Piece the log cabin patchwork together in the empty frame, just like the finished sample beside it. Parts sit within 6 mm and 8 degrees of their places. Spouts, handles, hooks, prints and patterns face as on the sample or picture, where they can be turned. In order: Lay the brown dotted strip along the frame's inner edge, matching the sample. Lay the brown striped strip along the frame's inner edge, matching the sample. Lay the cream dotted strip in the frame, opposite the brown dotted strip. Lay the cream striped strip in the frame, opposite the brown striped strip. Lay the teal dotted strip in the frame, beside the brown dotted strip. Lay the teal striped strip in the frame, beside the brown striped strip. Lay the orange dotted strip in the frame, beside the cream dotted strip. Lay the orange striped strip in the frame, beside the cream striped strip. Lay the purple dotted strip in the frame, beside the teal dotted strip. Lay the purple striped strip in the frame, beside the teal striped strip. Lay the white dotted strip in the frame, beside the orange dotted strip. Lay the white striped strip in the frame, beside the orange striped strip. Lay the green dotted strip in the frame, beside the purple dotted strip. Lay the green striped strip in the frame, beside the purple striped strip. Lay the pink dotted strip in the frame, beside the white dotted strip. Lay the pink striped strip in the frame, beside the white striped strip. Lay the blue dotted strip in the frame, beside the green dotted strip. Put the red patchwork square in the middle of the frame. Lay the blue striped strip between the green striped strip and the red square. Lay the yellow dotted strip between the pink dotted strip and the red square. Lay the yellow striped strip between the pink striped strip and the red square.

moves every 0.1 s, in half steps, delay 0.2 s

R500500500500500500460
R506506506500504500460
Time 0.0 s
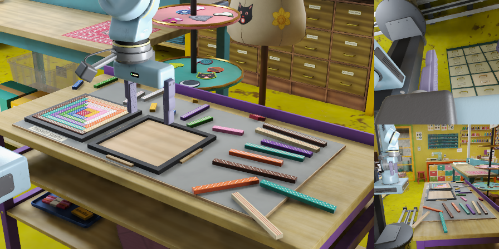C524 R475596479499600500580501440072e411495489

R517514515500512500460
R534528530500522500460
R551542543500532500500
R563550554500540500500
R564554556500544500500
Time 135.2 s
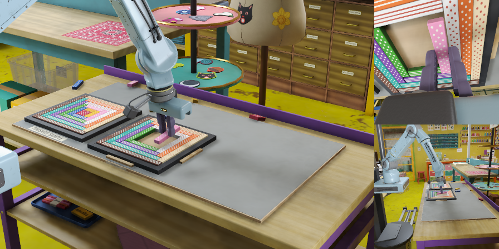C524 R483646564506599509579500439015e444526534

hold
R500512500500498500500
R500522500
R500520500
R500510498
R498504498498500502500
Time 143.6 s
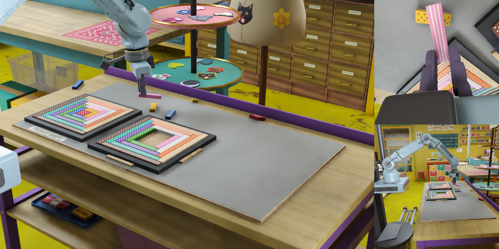C524 R467642617510599494515492401015e418537578

R531502400499560486500
R530502404501560484500
R528510410501556484500
R526518418501550486500
R520520435501538488500
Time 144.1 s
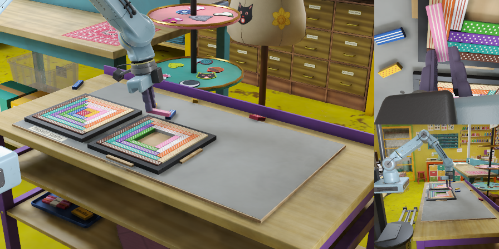C524 R475643590518597486458495409015e416532576

R513516457501524492500
R507508478500514496500
hold
R500500498
hold
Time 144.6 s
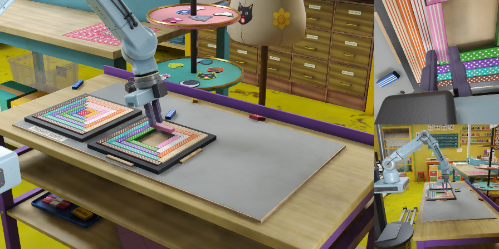C524 R479647580521596482439498421015e418534577

hold
R500506502502498500500
R500514502504498500500
R500516500
R498512500
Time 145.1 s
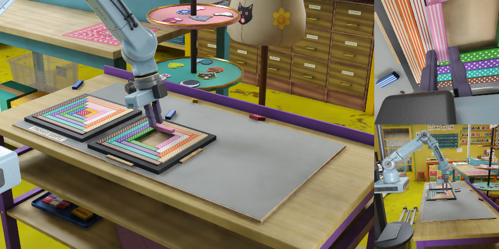C524 R479648580521596484440499420015e419535576

R500508502
R504506504
R504504504
hold
hold
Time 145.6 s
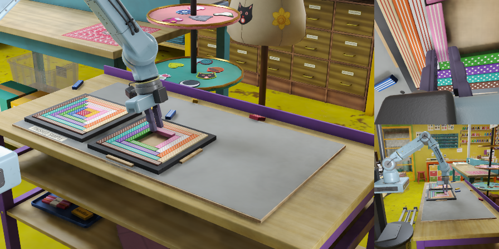C524 R479651580521596484440499420015e420537577

R500500500500500498510
R502500502
R502500502500500500500
hold
hold
hold
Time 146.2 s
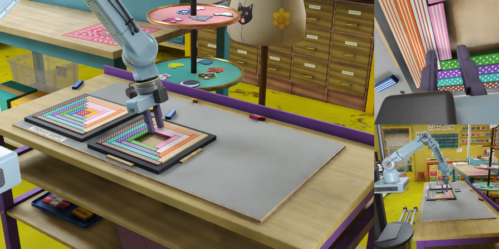C524 R479651580521596484440500420025e420537577

R500486500
R498472502
R489474513502504500500
R478486531504510500500
R462492554508516501500
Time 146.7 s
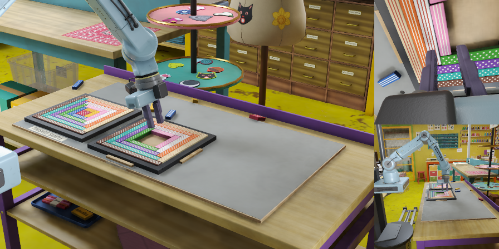C524 R478646581521596484439500421025e417534577

R449492571510522501500
R442496582510526503500e454504527
R440500586512526503500
R440500586512526503500
R438500586510526503500
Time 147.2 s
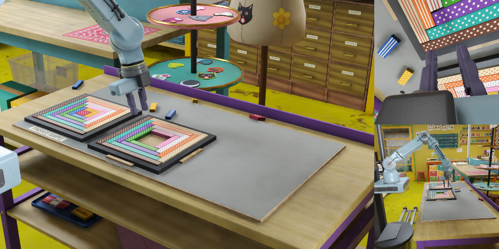C524 R465645600517598489424506435025e406535583

R440502586510526503500
R440500586510526503500
R440498584510526505500
R438500586510528505500
R440500584510528505500
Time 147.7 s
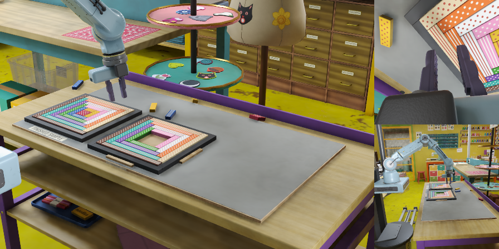C524 R448645624512599494410508457025e392540592

R440502584510526505500
R440500586510526505500
R440500584508526505500
R440500584508526505500
R440500584510526505500
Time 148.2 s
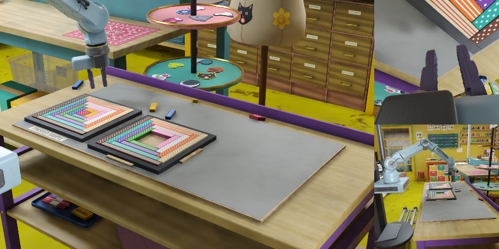C524 R431645648507600499402507483025e381549599

R442502584510526507500
R442506582508526507500
R447516575506522504500
R454522563506520504500
R467520546504516504500
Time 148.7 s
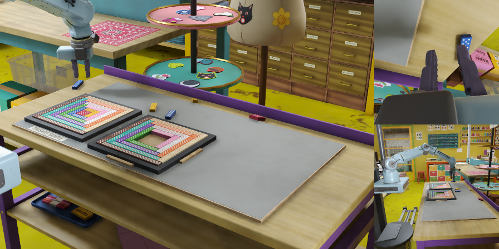C524 R415646670503600505400502508025e375562604

R480514531504508502500
R491508515
hold
R502500500500502500500
hold
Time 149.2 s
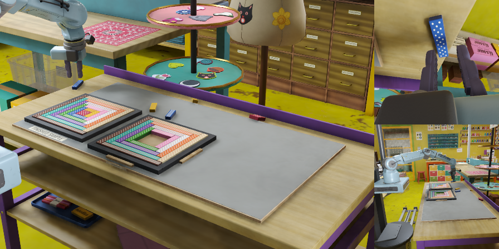C524 R410650677501600507401500516025e375570606

hold
R502506498
R502514498
R504522498
R504524500
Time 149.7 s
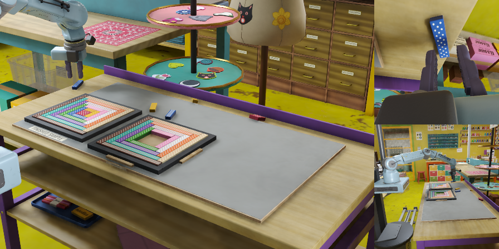C524 R410651677501600507401500517025e375571606

R502520500
R500514500
hold
hold
hold
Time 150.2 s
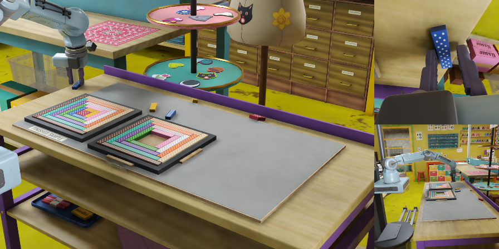C524 R411656677501600507401500517025e376574606

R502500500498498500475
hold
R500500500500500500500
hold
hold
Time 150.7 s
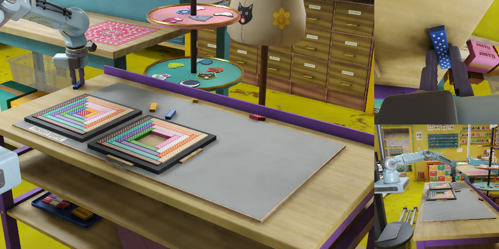C524 R411656677501600506401500516016e376575606

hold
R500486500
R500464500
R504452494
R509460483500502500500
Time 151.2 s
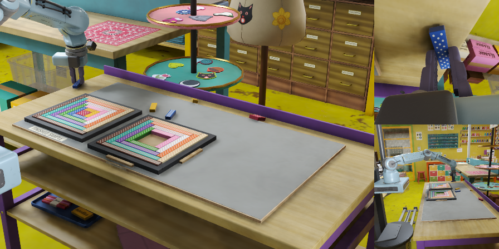C524 R411652677501600506401500516015e376572606

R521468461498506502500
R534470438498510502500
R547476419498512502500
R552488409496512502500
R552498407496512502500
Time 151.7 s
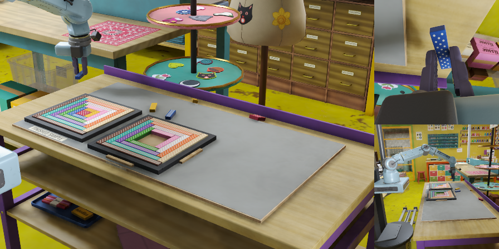C524 R418643664501600506403499522016e375556602

R555500403496512502500
R555500401496512502500
R557500404496512502500
R557500404498514502500
R555500403498514502500
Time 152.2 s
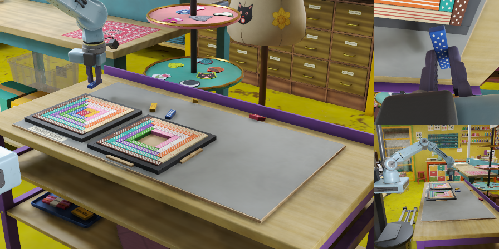C524 R433642638499600502406499533015e381544596

R553500403496512500500
R555500403496512500500
R557500404496512502500
R557500404496512502500
R555500403496514502500
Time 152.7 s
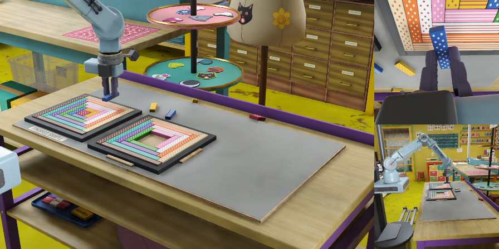C524 R448642612498600500410499544015e393536589

R553500403496514502500
R555502403496512500500
R554502405498512500500
R550506409498512500500
R546514415496510500500
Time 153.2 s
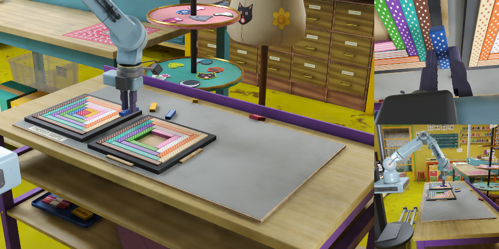C524 R463643585498600497416499555015e408533582

R539516432496508500500e550508475
R527514454498506502500
R516510475500504500500
R505506492
R500500498
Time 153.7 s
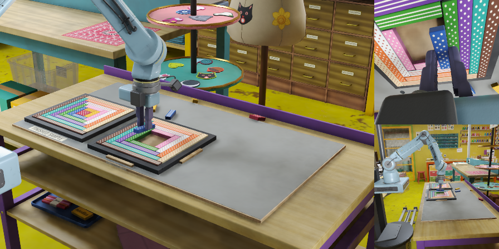C524 R473646569497600496421500561015e419535576

hold
hold
R500498502500500502500
R498500504
R498512504
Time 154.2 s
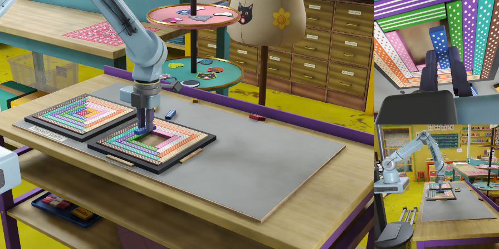C524 R473646569497600496421500561015e419535576

R498522502
R502518500
R502508502
R502504504
R502502504502500498500
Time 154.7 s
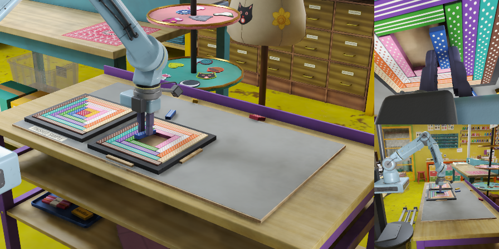C524 R472650570496600496421500561015e420537577

R502504502511500493500
R500506502517500487500
R498504500513500491500
R498502498506500494500
R498500500
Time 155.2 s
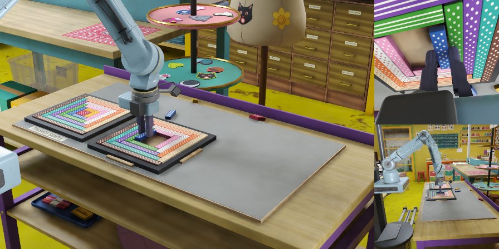C524 R472651570503600504421500561015e423534572

hold
R498500502
hold
hold
R500500498500500500510
R502500498
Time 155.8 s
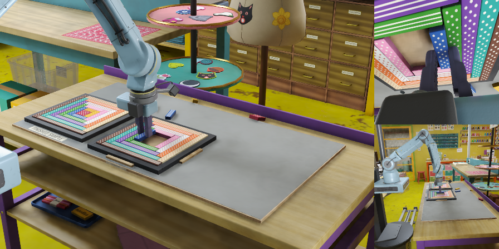C524 R472651570504600505421500561015e423533572

hold
hold
hold
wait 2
R500486500500500500507
R502472500
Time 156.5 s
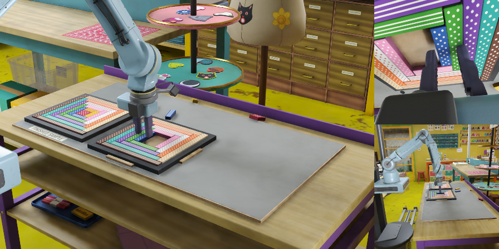C524 R472651570504600505421500561025e423533571

R516472507502500498500
R537484514504502494500
R564490526509504489500
R586492536511506485500
R598496541513506485500
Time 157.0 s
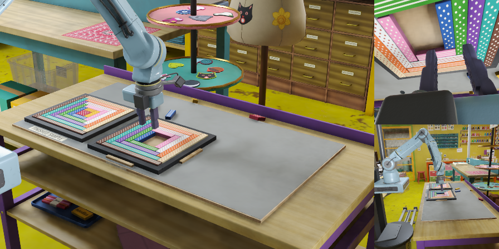C524 R480645573509599509422501562032e423532570

R601498543515506483500
R601500543515506483500
R601500543513506483500
R603500543515506483500
R603498543515506483500
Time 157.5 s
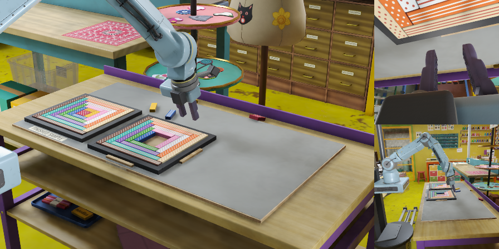C524 R508645585524595520426505567032e433543570

R602498541515506483500
R600500541515506483500
R596500538515506483500
R586500536513504485500
R564500528511502489500
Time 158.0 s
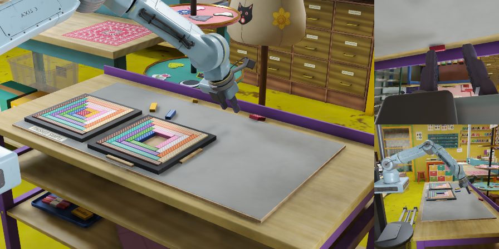C524 R535645596539587531431506572032e445561568

R541500519509502493500
R520498507
R506500502
hold
hold
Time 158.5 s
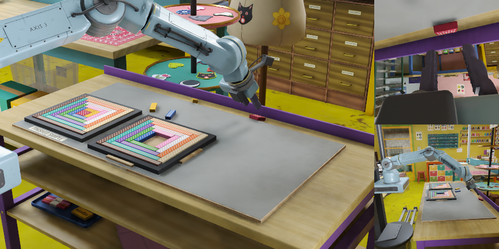C524 R545645601544583535433505574032e449570565

hold
R519520515
R534538528
R523542520500500500500
R504522504
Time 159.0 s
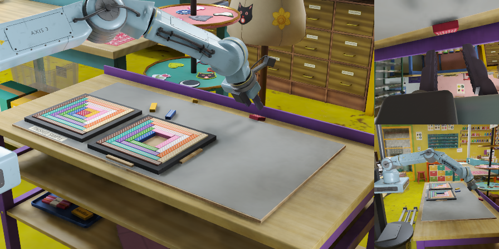C524 R549649604544583535433505574032e452580564

R500510500
R502512500
R504506502
R504504504
R506504504
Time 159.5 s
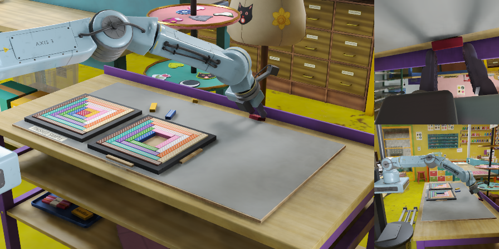C524 R550653605545582535433505574032e453585563

R506506502502502502500
R506506502504502502500
R504506504504502502500
R504506504504502502500
R506508504
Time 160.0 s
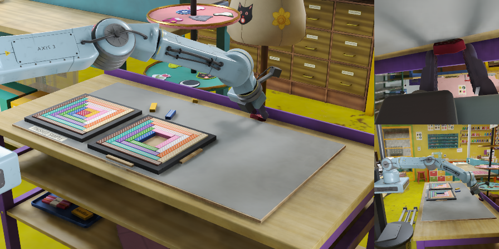C524 R551654605544582536434503575032e455589561

R506506502502500502500
R502506504502500502500
R502506502502500502500
R502504502
hold
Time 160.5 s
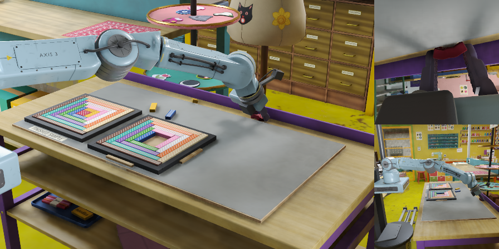C524 R552656607543582537434500575032e457595558

hold
hold
R500498500
R500494500
R500490500
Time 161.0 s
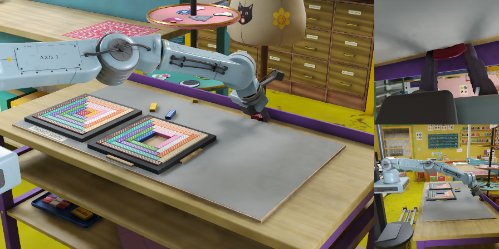C524 R552656606542582537434500575032e457596557

R500486500
R496478498500498500500
R488470495498494502500
R478464493496488504500
R471464486492480505500
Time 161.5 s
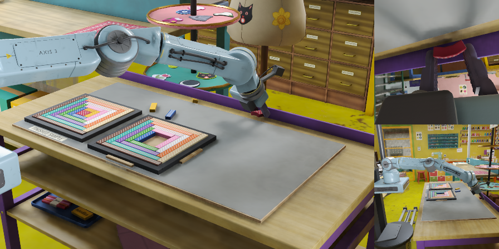C524 R551651606541583538432500574032e456588560

R459468479490472505500
R448474474489466507500
R438482472489460509500
R432490469489456509500
R428496465489452509500
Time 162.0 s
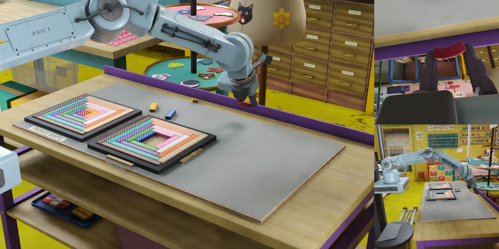C524 R539643600525588540414501552032e452568561

R428500465493450510500
R426502465497448510500
R426502465499448510500
R426500465501448510500
R428502465503450508500
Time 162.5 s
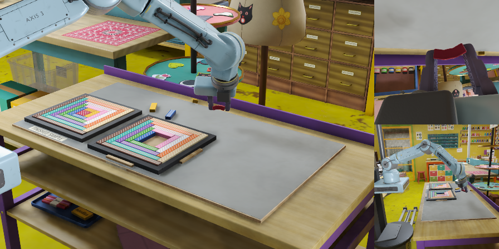C524 R518643591499591542400496507032e451554556

R428502465507450509500
R426500465509450511500
R428502465513452509500
R430504465515454509500
R434508466515456509500
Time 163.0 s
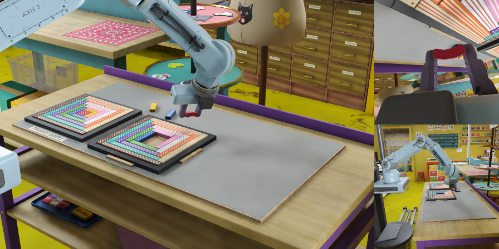C524 R498643582472586543409490460032e452546547

R436512468518458507500
R442514472518464507500
R452516475516468507500
R461518481514476505500
R471516486512482503500
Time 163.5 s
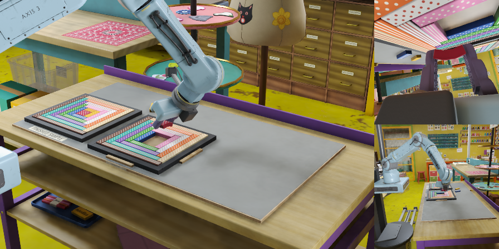C524 R482645574451576542430494429032e455545538

R481510491508488503500
R488506493504494502500
hold
R498500500
hold
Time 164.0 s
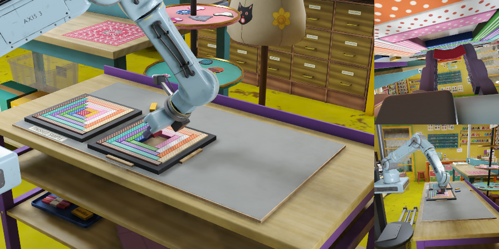C524 R477648572446573542437498422032e457546535

hold
hold
R500506500502496500500
R500514500504496500500
R500516500504498500500
R500512500
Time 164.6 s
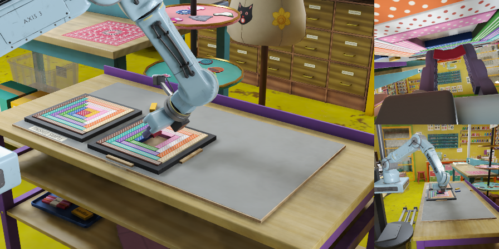C524 R477649572445572542439499421032e457548535

R498510500
R498508502
R498504502
R498502502
hold
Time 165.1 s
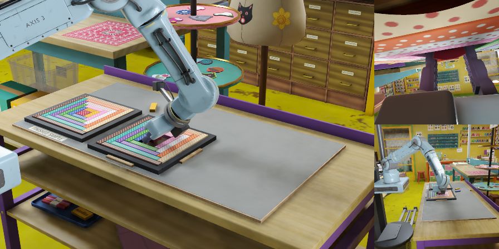C524 R476652572445572543439500421032e458549535

hold
hold
R502500502500500500505
R504500502
hold
hold
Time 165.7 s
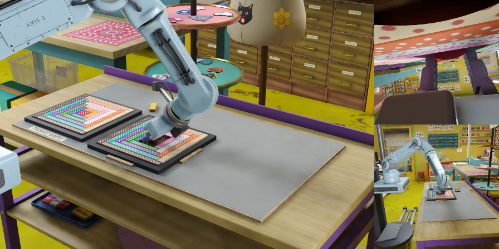C524 R476652572445572543439500421037e458550535

R500492502
R500482502
R500472500
R500470498
R500482500
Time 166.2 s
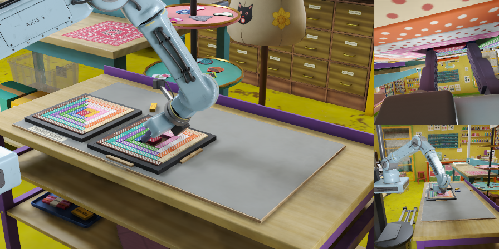C524 R476649573445572543439500421037e457547535

R500494500
hold
hold
R503498510492506499487
R507496522482514499500
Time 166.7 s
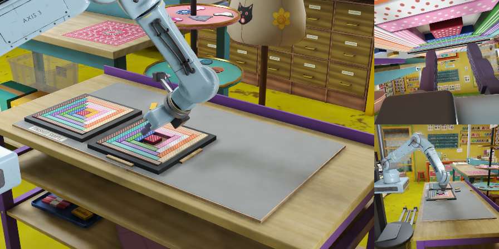C524 R476646572445572543439500421037e456545534

R511494541468526496500
R517494551458538495500
R518496559456544491500
R518498559457548489500
R518498561459550487500
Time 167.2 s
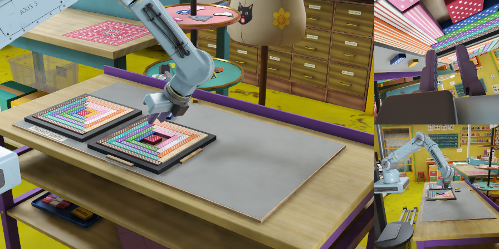C524 R480645583458585532420481443024e447542551

R518500561463550486500
R518502559465552484500
R518504559467554480500
R516508559471554478500
R516512557475550478500
